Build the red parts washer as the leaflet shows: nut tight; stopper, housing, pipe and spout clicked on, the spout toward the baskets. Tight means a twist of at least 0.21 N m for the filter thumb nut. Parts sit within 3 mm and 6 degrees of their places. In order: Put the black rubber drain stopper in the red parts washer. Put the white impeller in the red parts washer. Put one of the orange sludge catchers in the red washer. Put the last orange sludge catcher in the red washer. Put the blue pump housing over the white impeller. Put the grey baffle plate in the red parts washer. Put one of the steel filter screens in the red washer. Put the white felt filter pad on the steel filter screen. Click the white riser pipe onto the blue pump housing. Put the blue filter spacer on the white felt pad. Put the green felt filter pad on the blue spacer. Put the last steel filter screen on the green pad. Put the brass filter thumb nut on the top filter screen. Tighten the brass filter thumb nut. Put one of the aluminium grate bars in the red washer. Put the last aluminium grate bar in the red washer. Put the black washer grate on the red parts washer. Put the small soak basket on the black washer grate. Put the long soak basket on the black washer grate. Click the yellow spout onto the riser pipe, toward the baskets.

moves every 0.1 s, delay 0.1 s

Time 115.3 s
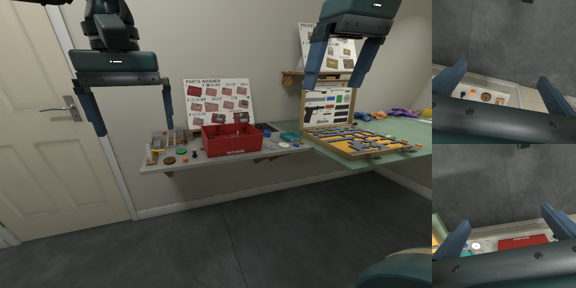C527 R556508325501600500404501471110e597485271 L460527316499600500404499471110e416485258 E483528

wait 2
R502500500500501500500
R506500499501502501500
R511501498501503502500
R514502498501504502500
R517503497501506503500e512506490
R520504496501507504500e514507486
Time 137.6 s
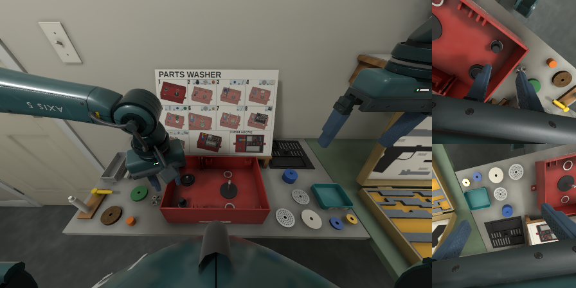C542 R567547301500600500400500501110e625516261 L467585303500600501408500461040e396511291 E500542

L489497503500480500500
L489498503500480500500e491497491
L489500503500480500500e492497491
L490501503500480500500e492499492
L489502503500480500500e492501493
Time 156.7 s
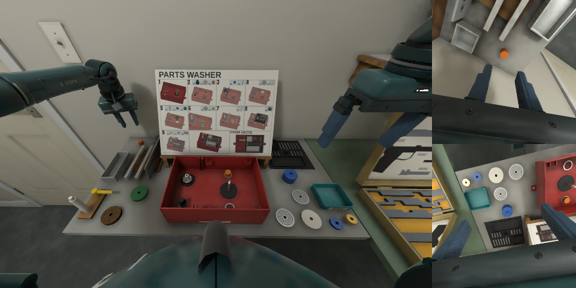C542 R567547301500600500400500501110e625516261 L410590378494599515405499469038e396528297 E500542

L500537509
L501522504
hold
hold
hold
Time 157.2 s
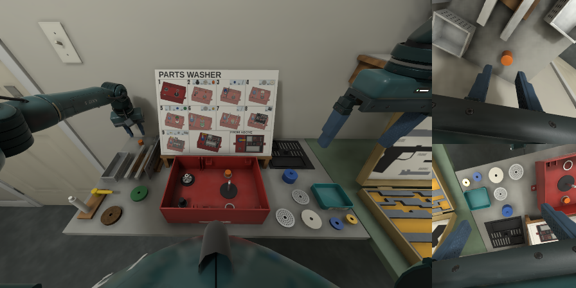C542 R567547301500600500400500501110e625516261 L408605382494598516405500467038e401536300 E500542

L499509499
L498517499501500500500
L498523499
L499523500
L500519500
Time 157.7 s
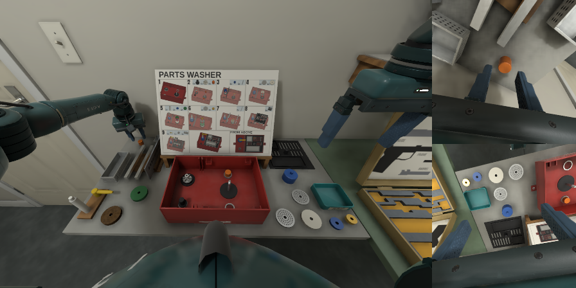C542 R567547301500600500400500501110e625516261 L408612382494598517405500467038e401539300 E500542

L500514500
L500507501
L500503500
hold
hold
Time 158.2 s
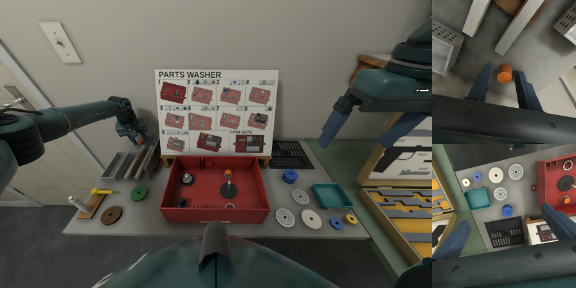C542 R567547301500600500400500501110e625516261 L408617382494598517405500468038e402543301 E500542

L500500500500500500462
hold
hold
hold
hold
hold
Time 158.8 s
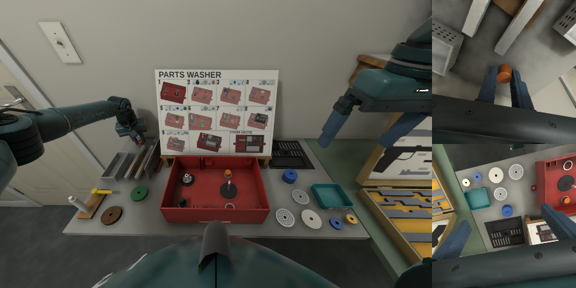C542 R567547301500600500400500501110e625516261 L408617382494598517405500468021e402543301 E500542

L500498500
L500489498
L500478495
L502469484500501500500
L505466472500503500500
L508467461500503500500e467472471
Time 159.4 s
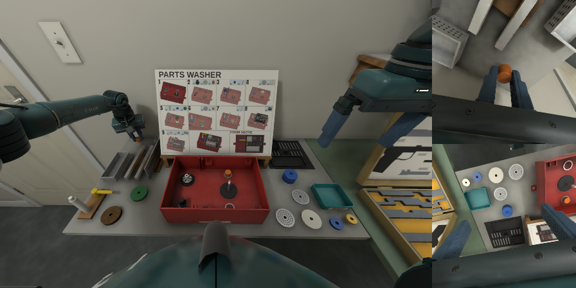C542 R567547301500600500400500501110e625516261 L408610379494598518405500468021e397537298 E500542

L513471455499503500500e470477470
L518475452499504500500e474483471
L522479453499504500500
L525482454499504500500
L529483455499504500500
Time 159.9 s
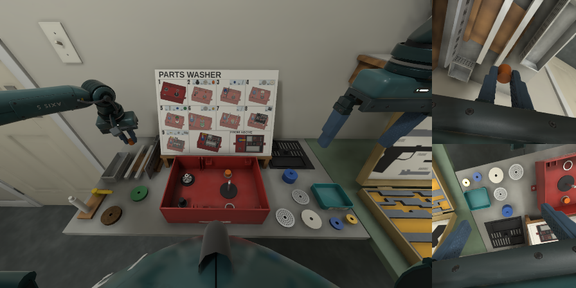C542 R567547301500600500400500501110e625516261 L416595357495598519403500474021e382527283 E500542

L532485456499504500500
L535487457499504500500
L538489459499504500500
L541490461499504500500e504490503
L543492464499504500500e509487509
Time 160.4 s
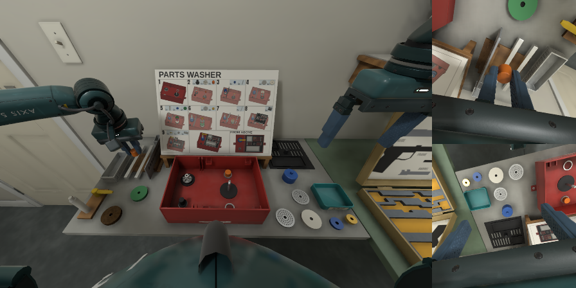C542 R567547301500600500400500501110e625516261 L432587335496598519402500481021e378524276 E500542

L544494465499504500500e515487515
L545496467499504500500e519488520
L547496469499504500500e526487525
L550498472500504500500e532487529
L551500474500504499500e538487530
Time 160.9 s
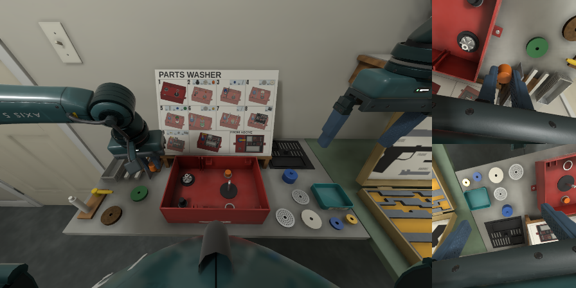C542 R567547301500600500400500501110e625516261 L455584317497598518401499488021e386517285 E500542

L551501476500504499500e543488530
L551503478499504499500e549491529
L553507481499504500500e554494528
L553509484500504500500
L553514486500504500500
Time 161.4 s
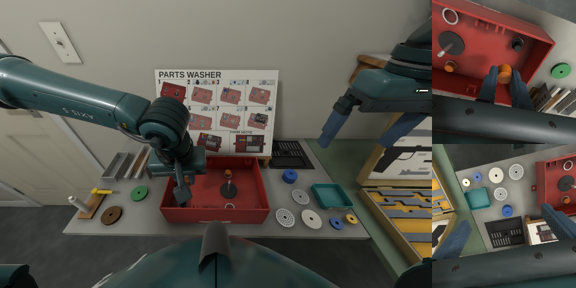C542 R567547301500600500400500501110e625516261 L482585305498598518400499495021e410511300 E500542

L550518489500504499500
L545526492500504499500
L537532495500503499500
L523533498500502499500
L511529501
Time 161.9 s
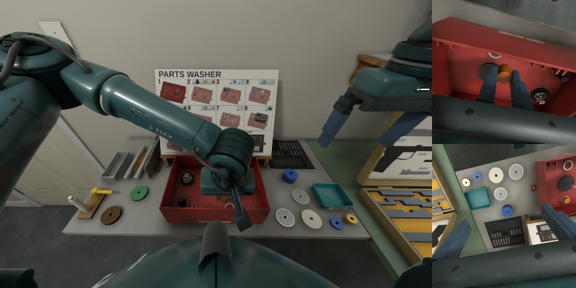C542 R567547301500600500400500501110e625516261 L506596299499598518400499501021e438517309 E500542

L503520502
L500511501
L499505501
hold
L500500501
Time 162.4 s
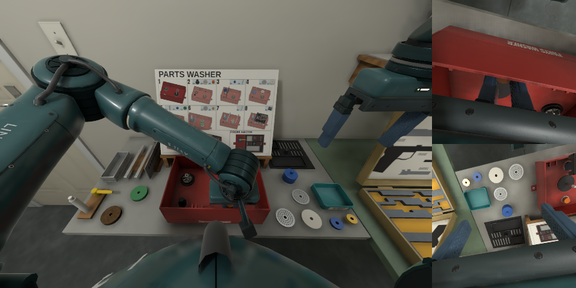C542 R567547301500600500400500501110e625516261 L509605299500598518400500502021e443523310 E500542

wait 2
L500500500
L500502501
L500504501
L500505500
L500505500
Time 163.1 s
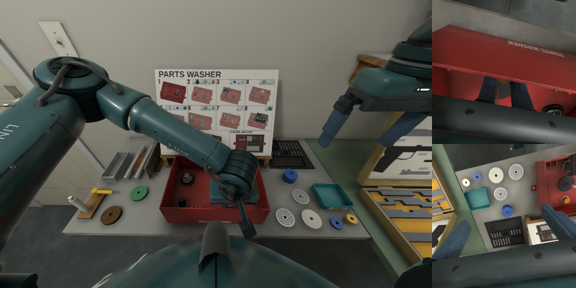C542 R567547301500600500400500501110e625516261 L509606300500598518400500502021e443524310 E500542

L500506500
L500506500
L499507501
hold
hold
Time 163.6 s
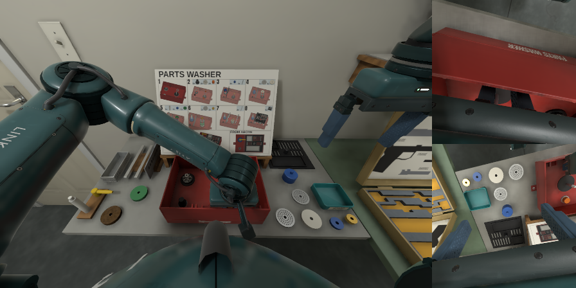C542 R567547301500600500400500501110e625516261 L509609299501598518400500502021e443525311 E500542

hold
R500500501500500500460 L499503501500500501510
R500500500500500500460 L499503501500500501508
R500500500500500500460
R500500500500500500467
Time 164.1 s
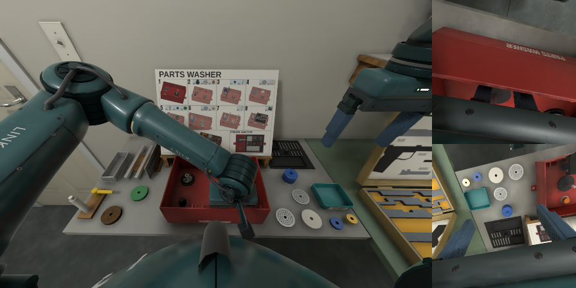C542 R567547301500600500400500501092e625516261 L509609299500598518400500502028e443525311 E500542

R501500501
hold
hold
hold
R500501501 L502501501
R502502505 L501489500e500490498
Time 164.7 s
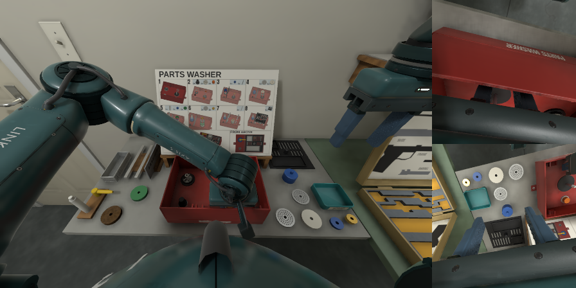C542 R567547301500600500400500501064e625516261 L509609299500598518400499502028e443525311 E500542

R504505511 L499475500
R504519518 L490462501
R503536524 L480457502499500500500
R503545527 L471459503498500500500
R503546528 L464463504497500500500
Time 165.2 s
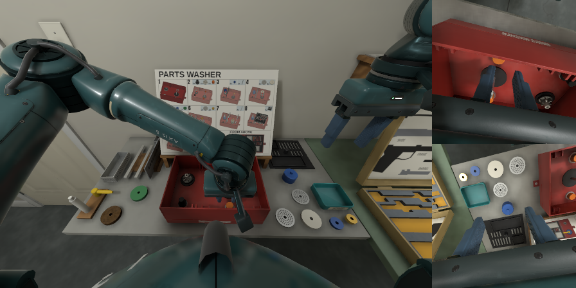C542 R568555308500600500400500501064e625519264 L505595300500598518400500502029e436517308 E500542

R503545527e496509512 L459468504497500500500
R502545527 L455471505497500500500
R501546527 L453474505497500501500e448493476
R501547525 L453477505496500501500e450497473
R501548522 L452479506496500500500e450501469
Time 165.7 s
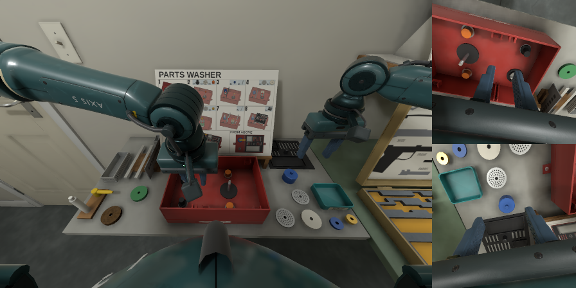C542 R570578322500600500400500501064e623525270 L484579302500599513400500502029e410510299 E500542

R500548518 L451480506497500500500
R499543512 L450482506497500501500
R500534506 L450485506496500501500
R500520502 L449487506496500501500
R500507501 L448490506497500500500
